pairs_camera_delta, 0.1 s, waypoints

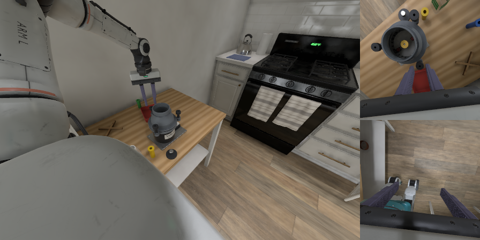R 315 192 99, 0 74 67, 71 47 -52, 128. L -158 -94 643, 0 74 67, -95 21 -24, 35. Base. Head 45 42. Camera 564, 0 -74 -67

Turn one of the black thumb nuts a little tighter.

R: position x=+1 y=+0 z=-1 | L: position x=+1 y=-19 z=-18 rotation rx=+0.1 ry=+0.1 rz=+0.0 grip=+5 | base forward=+0 left=+0 turn_left=+0.0
